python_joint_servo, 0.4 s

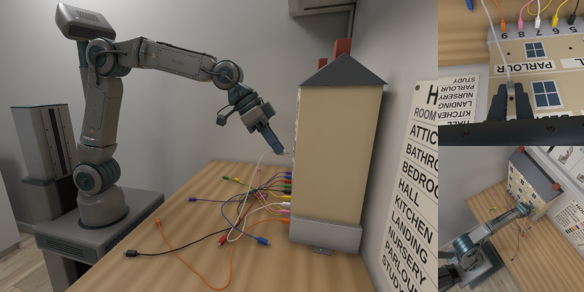R joints -9 11 -6 94 -1 38 4, 649 36 1112, 59 1 -81, -1 100 1, 11. Torso joints 435. Base. Camera 680 -521 1268, -31 91 -26, 95 32 -2
arm.servo_j([-0.155, 0.197, -0.098, 1.648, -0.012, 0.666, 0.067])
arm.gripper.move(0.011)
torso.move(0.435)
base.move(0.000, 0.000, 0.000)

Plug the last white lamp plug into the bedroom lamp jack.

arm.servo_j([-0.145, 0.246, -0.096, 1.576, 0.000, 0.691, 0.054])
arm.gripper.move(0.000)
